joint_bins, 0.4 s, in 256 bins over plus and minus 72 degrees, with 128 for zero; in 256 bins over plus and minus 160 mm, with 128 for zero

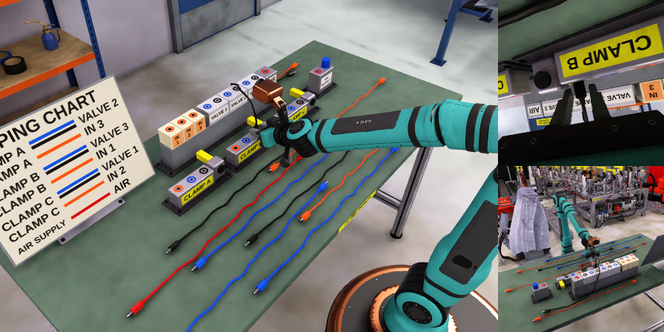R joints -9 -11 131 -109 15 116, 685 44 77, 90 -10 -42, 12 99 1, 27. Base. Camera -70 816 908, 53 -51 -67, -70 -72 0

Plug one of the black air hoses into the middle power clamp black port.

127 124 128 153 127 103 64 128 128 128
